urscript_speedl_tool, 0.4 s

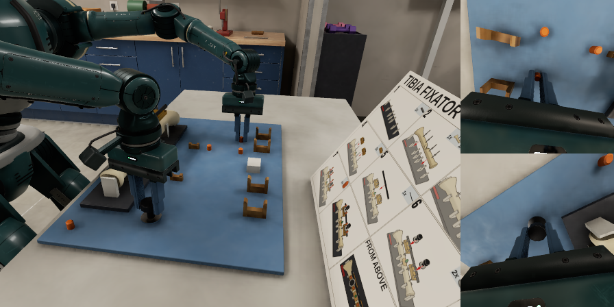R -141 337 429, 0 100 0, -92 0 39, 30. L 39 359 771, -1 99 -11, -99 0 15, 11. Base. Camera 1225, 1 47 88, 100 -2 0

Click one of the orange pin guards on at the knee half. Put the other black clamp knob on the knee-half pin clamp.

speedl(in_tool([-0.071, 0.048, -0.161, 0.00, 0.00, -0.46]), a=5) # right
rq_move(213) # right
speedl(in_tool([0.000, 0.000, 0.000, 0.00, 0.00, 0.00]), a=5) # left
rq_move(255) # left
set_base([0.000, 0.000, 0.000])
